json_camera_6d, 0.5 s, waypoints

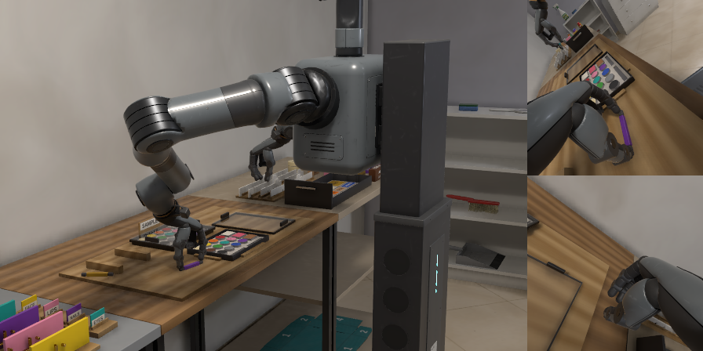R -3 3 2241, 1 98 22, -81 -12 57, 16, tips 17 30 124, 25 63 124, 6 63 124, -13 40 67. L -185 207 1780, 2 98 22, -52 19 -83, 37, tips 17 -9 124, 27 -81 125, 6 -44 69, -13 -40 61. Base. Camera 611, -1 -98 -21
{"right": {"position": [-0.003, 0.003, 2.241], "rotation": [-0.585, 0.185, -0.789, -0.811, -0.123, 0.572], "gripper": 0.016, "thumb": [0.017, 0.030, 0.124], "index": [0.025, 0.063, 0.124], "middle": [0.006, 0.063, 0.124], "ring": [-0.013, 0.040, 0.067]}, "left": {"position": [-0.185, 0.207, 1.780], "rotation": [0.852, 0.099, -0.515, -0.524, 0.192, -0.830], "gripper": 0.037, "thumb": [0.017, -0.009, 0.124], "index": [0.027, -0.081, 0.125], "middle": [0.006, -0.044, 0.069], "ring": [-0.013, -0.040, 0.061]}, "base": [0.000, 0.000, 0.000]}

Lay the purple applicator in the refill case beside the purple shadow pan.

{"right": {"position": [-0.004, 0.003, 2.242], "rotation": [-0.585, 0.185, -0.789, -0.811, -0.122, 0.573], "gripper": 0.016, "thumb": [0.017, 0.031, 0.124], "index": [0.025, 0.063, 0.124], "middle": [0.006, 0.063, 0.124], "ring": [-0.013, 0.040, 0.066]}, "left": {"position": [-0.185, 0.197, 1.777], "rotation": [0.852, 0.098, -0.514, -0.523, 0.194, -0.830], "gripper": 0.021, "thumb": [0.017, -0.019, 0.124], "index": [0.026, -0.075, 0.125], "middle": [0.006, -0.044, 0.064], "ring": [-0.013, -0.041, 0.058]}, "base": [0.000, 0.000, 0.000]}
